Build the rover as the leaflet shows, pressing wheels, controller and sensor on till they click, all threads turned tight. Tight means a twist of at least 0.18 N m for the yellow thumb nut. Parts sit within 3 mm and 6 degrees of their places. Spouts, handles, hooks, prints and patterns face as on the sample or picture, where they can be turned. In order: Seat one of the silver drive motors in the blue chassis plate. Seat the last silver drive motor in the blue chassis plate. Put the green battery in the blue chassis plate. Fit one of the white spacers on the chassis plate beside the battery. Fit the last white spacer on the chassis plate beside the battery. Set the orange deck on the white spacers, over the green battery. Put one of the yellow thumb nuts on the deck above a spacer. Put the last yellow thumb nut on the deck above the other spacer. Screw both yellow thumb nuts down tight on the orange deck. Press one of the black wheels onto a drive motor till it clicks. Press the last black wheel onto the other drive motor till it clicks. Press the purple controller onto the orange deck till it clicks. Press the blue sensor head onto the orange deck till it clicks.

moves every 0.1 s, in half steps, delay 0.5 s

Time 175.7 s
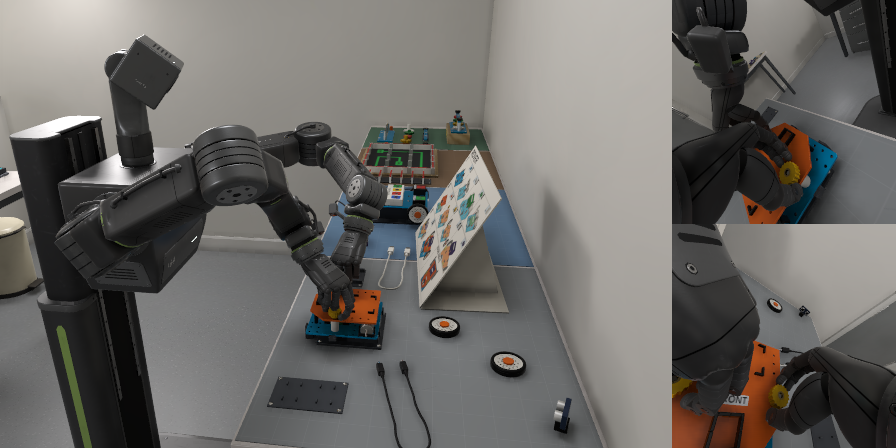C522 R498643487500600501583501444029t512519604i520560605m506560605r492534555l482533549e460555440 L502643512500600500539500592028t513481604i520440605m505440605r492466555l482467549e484587599

R499500498502394499500e468538441 L502496499496394498500
R499500498502400499500 L502494499498398497500
R502498499502402499500e491532474 L500496497499400498500
R503496500502402499500e502578466 L500496497500398497500e528476417
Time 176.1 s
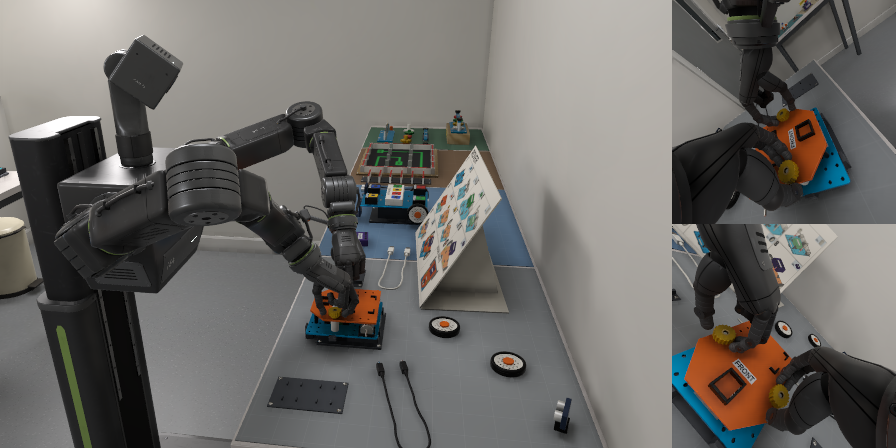C522 R497643487499600500600501506029t512519604i520560605m506560605r492534555l482533549e454560423 L502643512500600501475499597028t513481604i520440605m505440605r492466555l482467550e480575603

R503498500503398500500 L499500498502394499500e522444393
R499498498503386500500 L499498498502386499500e508412364
R497498500503374500500 L498498501502376499500i500499500e490398343
R495496504506394501500t501504500i500496500m500495500 L500496503502396499500t500496500i500503500m500505500e478410364
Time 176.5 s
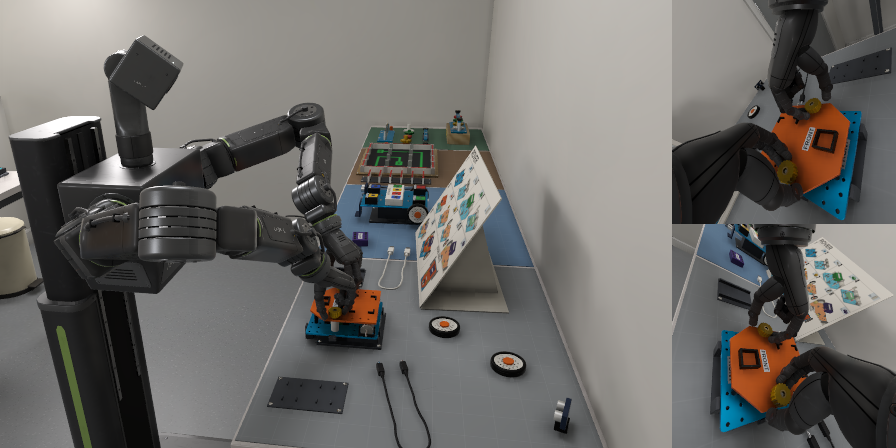C522 R497643486498600498576502564029t512519604i520560605m506560605r492534555l482533549e448566412 L501643512499600500423499564028t513481604i520440605m505440605r492466555l482467550e481577600

R495498504506436501500 L500496503503436498500e479440408
R495498504502504499500i500496500m500498500 L500496503502502499500e477456470
R497500502499568498500t500502499i500500499m500499499 L498498501502566499500t499500500i500499500m500501499e486480538
R498498501499604498500t501506498i500498499m500497498r500500498l501500499 L497498502500604500500t500495499i500501500m500502499r500500499l500500499
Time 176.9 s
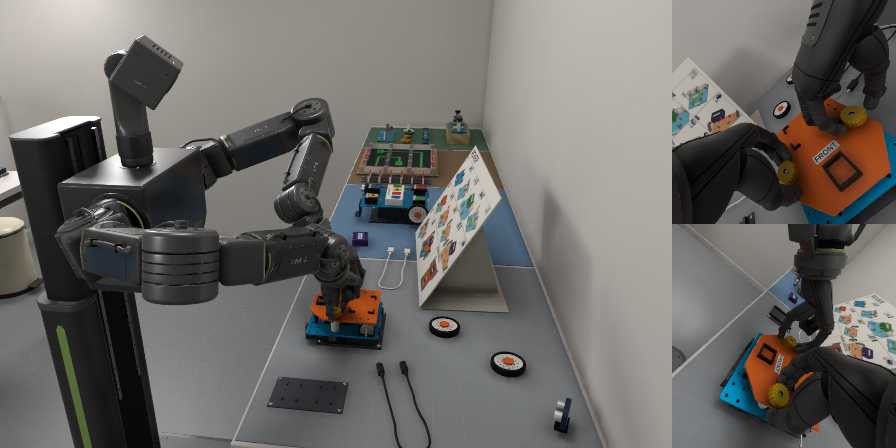C522 R498643486499600497527503596029t512519604i520560605m506560605r492534555l482533549e450580408 L501643512499600499400499508028t513481604i520440605m505440605r492466555l482467550e485569584

R498498501499614498500t501510497i499497499m499495498l501500498 L497498502500614500500t500490497i499503499m500504498r500500497l500500498e497520610
R498498501502610499500t501508498r500500497e477418502 L497500502500612500500t501490497l501500498e500544620
R495498504502606499500t501508498i499495499m500495499l500500498e488454504 L500500503500608500500t500490497i500504499m500506498l501499498e495550614
R495498504503606500500t500508498r500500498l500500498e500502500 L500498503499608498500t500491498r500500498l501499498e492560606
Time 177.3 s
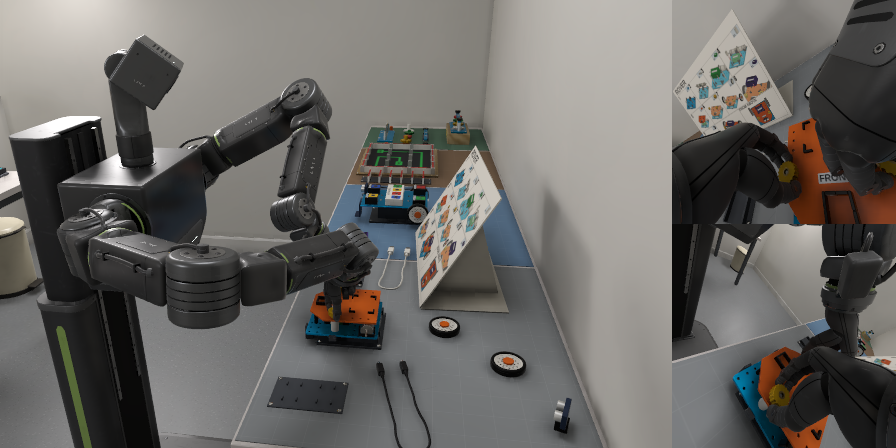C522 R498643486499600500484500599023t513522604i520557605m506558605r492534555l482533549e454587411 L502643512500600499406500466023t513478604i520443605m505443606r492466555l482467550e482557567

R498496501502606499500r500500498 L498498501497604500500t499492498r500500498l500500498e488548584
R501496502502602496500r500500498l500500498 L498500501498598501500r500500498l500500498
R501496502502596496500 L500498500498592501500r500500498l500500498e490500523
R500496500500592497500r500500498l500501498e541498544 L502498499499590498500e500524520
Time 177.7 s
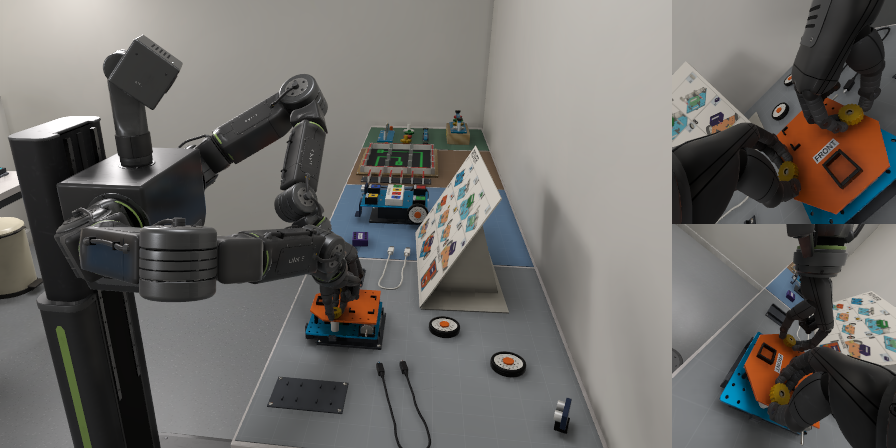C522 R498643486499600498546502589020t513525603i520557605m505557605r492534553l483533548e449575408 L501643512500600500404500527020t514476604i519444604m505443605r492466553l482467548e481558582

R500496500500594497500e546476565 L502498499497592500500r500500498l500500498e513580530
R500496503499596498500e546446588 L502498499497596500500e522618533
R498498501500606500500r500501498l500501499e543418618 L498498501497606500500
R500498500500618500500t502510498i499495499m500495498e535400646 L498498501498620501500
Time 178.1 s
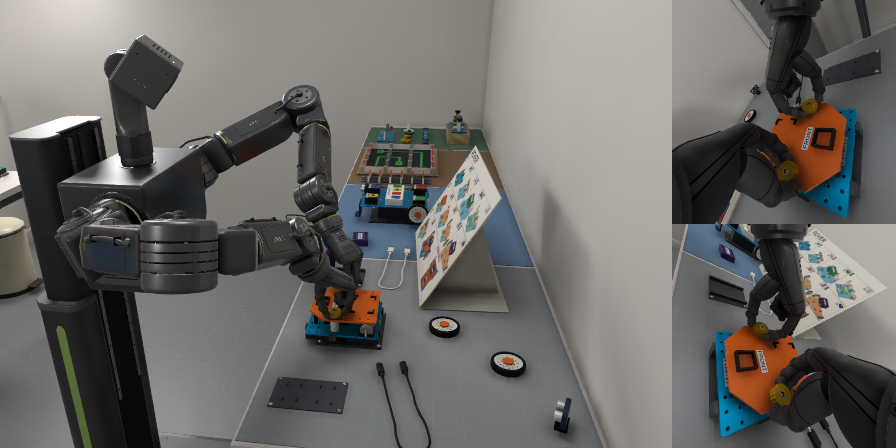C522 R497643486498600499588502547020t512524603i520557605m505557605r492534551l482534546e450575409 L501643512499600501438499579019t514476604i520444604m505444605r492466551l482466546e479566597

R499496498499606498500t501505499i500498500m500497499r500500499e522410639 L497498500497608502500t499495499i500501500m500502500
R499496498499568498500t501500500i500501500m500500501r500499501l500499501e506438598 L496498498497570502500t500501500i500501500m500501500
R499496498499506498500t500499500m500501500 L496498498498506501500t500502500i500499500m500499500
R498496497500440500500t500499500i500502500m500502500e476482468 L496498498502440499500t500502500i500499500
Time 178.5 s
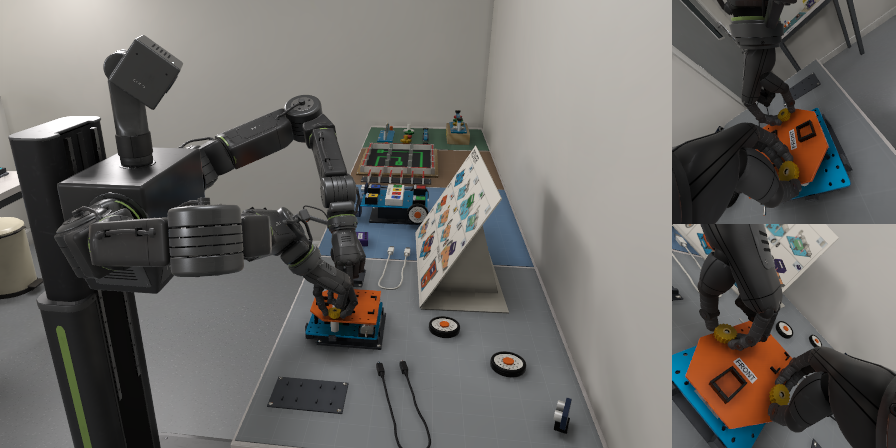C522 R497643486499600501600501493020t512524604i520556605m506557605r492534549l482534544e457572419 L502643512500600501487499599019t514476604i520445604m505444605r492466549l482466543e480575602

R498498497500398500500t500499500i500502500 L497498500502398499500t499502500i500498500m500498500
R496498498500386500500i500501500e463518400 L497498500500386497500
R496500498500386500500e463544388 L496498498499388498500t500501500
R497500500500388500500e462562386 L493498498498392501500m500500499e488458501
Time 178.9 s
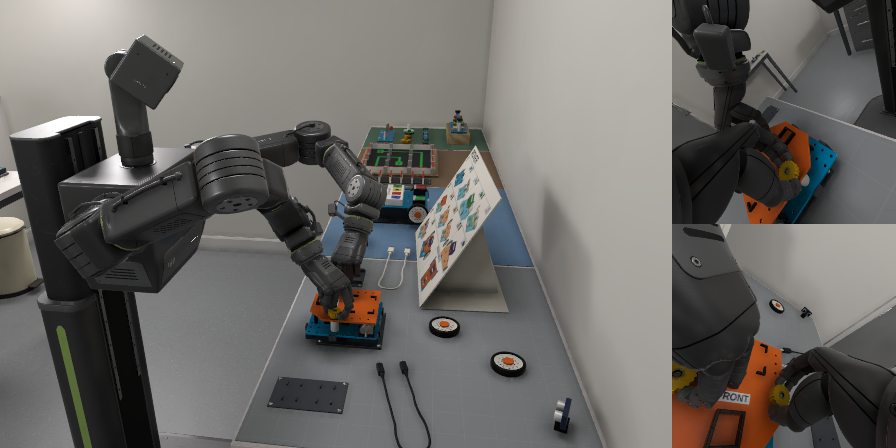C522 R498643487500600501579501438021t512523604i520557605m506557605r492534548l482535543e461557440 L502643512499600500546500589020t514477604i520444605m505443605r492466548l482466543e485587598

R498500497500388500500t500499500m500501500r500500502l500500501e460566397 L493498498498392501500e500498497
R498500497500392500500t501498500i500501500l500499503 L499496498497392500500i500501500
R497498500503396500500r500501504 L502496499496396498500i500502500m500501500
R500498500503402500500r500500503e483504478 L502496499498402497500m500502500
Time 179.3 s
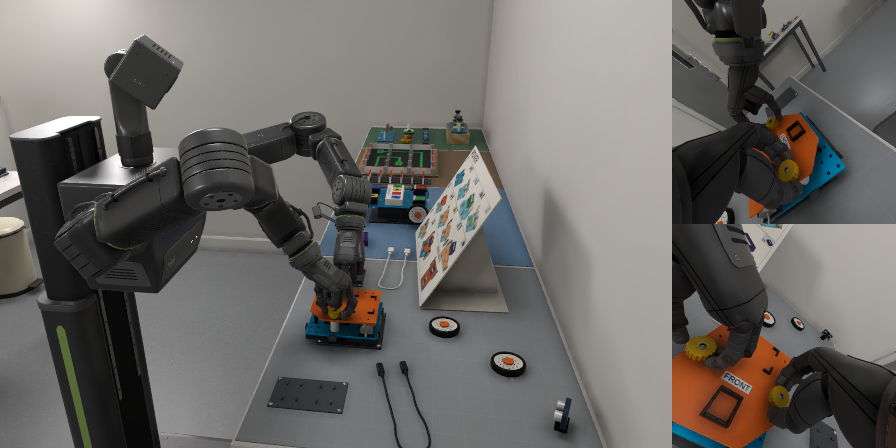C522 R498643487499600500598501478025t512521604i520559605m506559605r492534549l482534544e457556431 L502643512500600501502499600025t514479604i521441605m505441605r492466548l482466543e481580603

R503496500503406498500r499500503l500500501e494546469 L500498500498404497500m500501500e527496440
R504496502503404498500l501500502e503600458 L499498498499402498500e526468415
R500498500504400499500r500500502 L498498497500398500500i499501499e518438394
R498498497503388500500 L499498498502388499500e505410364
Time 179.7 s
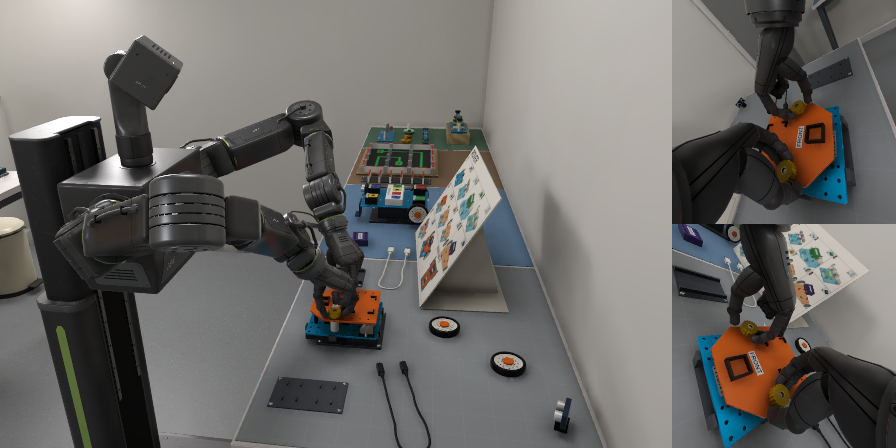C522 R497643486498600499591502542026t512520604i520559605m506560605r492534550l482534545e450565415 L501644512499600502442498581026t514479604i520442605m505440605r492466548l482466543e480576602

R497498500503376500500m500499500l500500502 L498498501503378500500t499501501i499498501m501500501r500500504l500501503e487398342
R495498504504398499500t500504501i500497501m500495500 L500498503503400498500t499500500i500498501m501499500r500500507l500501507e478414367
Lt499495499i500501500m500502499r500500505l500500505e476442415
R497498502502510499500t500501500i500498500m500499500 L500498503502510499500t500490498i500505499m500505499r500499500l500499501e479458478
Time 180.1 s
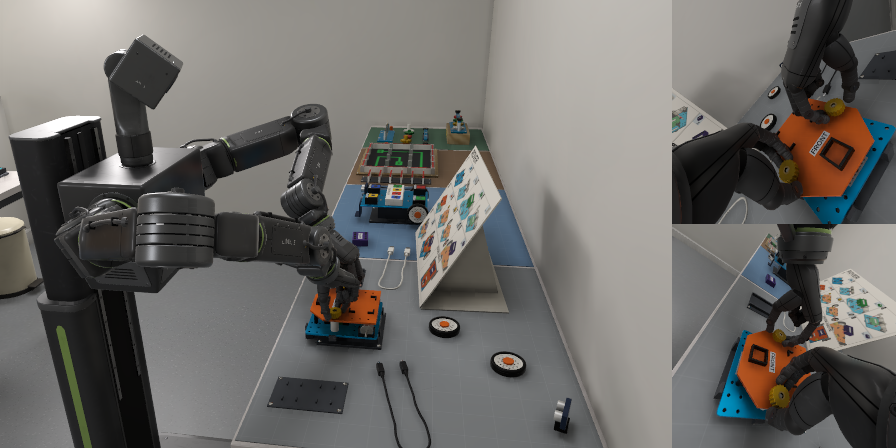C522 R498643486499600498553502585028t513519604i520560605m506560605r491534554l482533548e449571410 L501643512499600499407500536025t514479604i521442605m505441605r492466548l482466543e484575593

R497500502499572498500t500502499m500498499l500500499 L497498502500572500500t499501500i500499500m500499500r500500499l501500500
R498498501497608500500t500505498i500499499m500497498r500500498l500500498 L497498502500606500500t499502501i500498501m500498501r500500502l501500502
R498498501500616500500 L497498502500616500500t500497499i499500500m500501500r500500502l500500501e497524612
R498498501502612499500t501505499i499497499m499496499r500500497l501500498e477424502 L498498504500612500500t501491498i500504499m500504499r500499499l500500499e501548624
